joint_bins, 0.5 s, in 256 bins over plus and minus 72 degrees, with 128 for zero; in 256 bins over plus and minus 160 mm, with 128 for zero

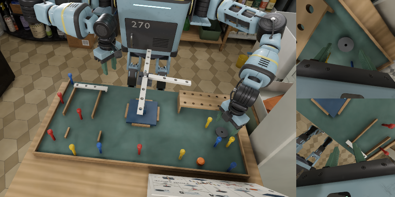R joints 115 43 -92 124 -84 89 25, 381 -158 1030, 0 0 -100, 82 -57 0, 40. L joints 119 49 -125 82 -78 65 -31, 537 376 904, 0 0 -100, 86 50 -1, 79. Torso joints 470. Base. Camera 1061 30 1630, -66 -1 -75, -8 99 7

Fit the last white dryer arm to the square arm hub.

113 141 114 136 104 115 71 92 128 128 128 128 128 128 128 184 127 128 128 128
